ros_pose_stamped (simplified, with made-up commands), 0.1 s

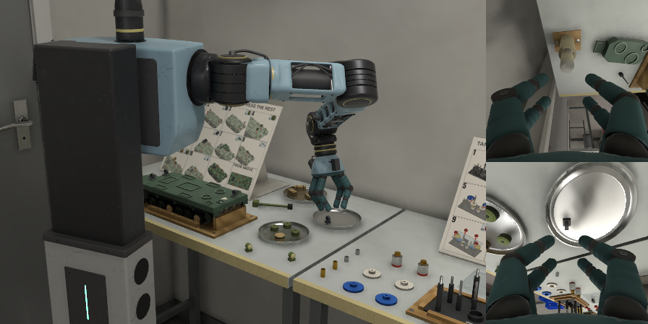R 412 -371 843, -21 -23 -95, 75 -67 0, 31, tips 19 -24 131, 19 23 131, -19 23 131, -19 -23 131. L 531 365 937, -24 10 -97, -39 -92 0, 48, tips 19 32 131, 19 -32 131, -19 -32 131, -19 31 131. Base. Camera -1081 -774 1449, 87 39 -30, 41 -91 0
right_pose: {position: {x: 0.4118, y: -0.3714, z: 0.8431}, orientation: {x: 0.902, y: 0.403, z: -0.143, w: 0.063}}
right_gripper: {position: 0.0306}
right_thumb: {thumb_x: 0.0189, thumb_y: -0.0236, thumb_z: 0.1311}
right_index: {index_x: 0.0186, index_y: 0.0232, index_z: 0.1308}
right_middle: {middle_x: -0.0186, middle_y: 0.0232, middle_z: 0.1310}
right_ring: {ring_x: -0.0186, ring_y: -0.0232, ring_z: 0.1310}
left_pose: {position: {x: 0.5310, y: 0.3651, z: 0.9374}, orientation: {x: -0.972, y: 0.196, z: 0.127, w: 0.027}}
left_gripper: {position: 0.0475}
left_thumb: {thumb_x: 0.0186, thumb_y: 0.0318, thumb_z: 0.1313}
left_index: {index_x: 0.0186, index_y: -0.0319, index_z: 0.1309}
left_middle: {middle_x: -0.0186, middle_y: -0.0317, middle_z: 0.1307}
left_ring: {ring_x: -0.0186, ring_y: 0.0315, ring_z: 0.1307}
base: {forward: 0.0000, left: 0.0000, turn_left: 0.000}

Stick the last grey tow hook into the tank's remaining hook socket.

right_pose: {position: {x: 0.4117, y: -0.3716, z: 0.8379}, orientation: {x: 0.901, y: 0.405, z: -0.143, w: 0.064}}
right_gripper: {position: 0.0286}
right_thumb: {thumb_x: 0.0190, thumb_y: -0.0211, thumb_z: 0.1312}
right_index: {index_x: 0.0186, index_y: 0.0212, index_z: 0.1309}
right_middle: {middle_x: -0.0186, middle_y: 0.0208, middle_z: 0.1310}
right_ring: {ring_x: -0.0186, ring_y: -0.0208, ring_z: 0.1310}
left_pose: {position: {x: 0.5309, y: 0.3652, z: 0.9375}, orientation: {x: -0.972, y: 0.197, z: 0.127, w: 0.027}}
left_gripper: {position: 0.0480}
left_thumb: {thumb_x: 0.0186, thumb_y: 0.0320, thumb_z: 0.1313}
left_index: {index_x: 0.0186, index_y: -0.0324, index_z: 0.1317}
left_middle: {middle_x: -0.0186, middle_y: -0.0315, middle_z: 0.1307}
left_ring: {ring_x: -0.0186, ring_y: 0.0314, ring_z: 0.1307}
